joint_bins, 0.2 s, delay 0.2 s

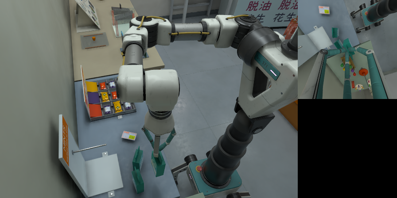R joints 93 12 -81 90 -88 100 131, 446 99 265, 0 0 -100, -61 79 0, 0, tips 0 -5 199, 7 4 200, -5 2 199. Torso joints 403. Camera 560 419 886, -17 -65 -74, -97 24 1

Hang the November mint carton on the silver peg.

131 134 125 109 126 127 107 5 128 128 128 128 128 128 128 128 128 125
